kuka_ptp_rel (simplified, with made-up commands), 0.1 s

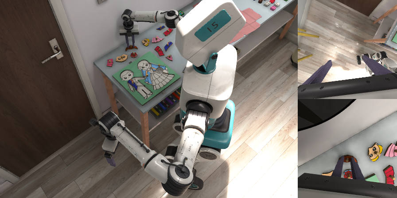R joints 82 37 -95 36 -86 79 -111, 599 -442 25, 0 0 -100, -94 -34 0, 27. L joints -3 113 16 113 116 -93 27, 349 404 267, 0 0 -100, 0 -100 0, 128. Torso joints 304. Base. Camera 83 754 1304, 17 -52 -84, -96 -28 -2

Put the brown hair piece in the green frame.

R: GRIP(0.0)
